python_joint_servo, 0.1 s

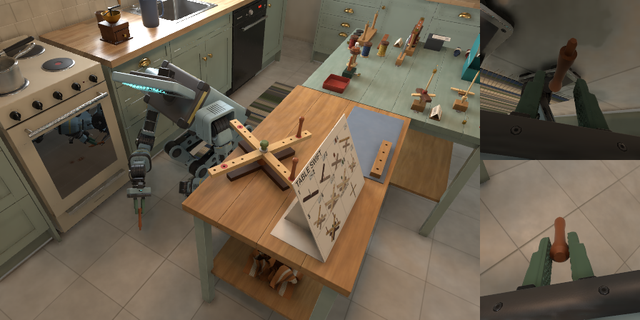R joints 75 -4 -52 85 18 -58 -28, 605 152 367, 45 57 -69, 89 -25 38, 20. L joints 48 23 -66 90 51 -66 87, 195 33 125, -48 -39 -79, 63 -77 -1, 36. Torso joints 7. Base. Camera 988 1223 1661, -54 -52 -67, -71 70 3
right.servo_j([1.312, -0.061, -0.901, 1.488, 0.309, -1.014, -0.496])
right.gripper.move(0.020)
left.servo_j([0.831, 0.406, -1.143, 1.574, 0.891, -1.153, 1.517])
left.gripper.move(0.036)
torso.move(0.007)
base.move(0.000, 0.000, 0.000)

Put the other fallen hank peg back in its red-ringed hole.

right.gripper.move(0.019)
left.servo_j([0.822, 0.384, -1.149, 1.534, 0.873, -1.130, 1.507])
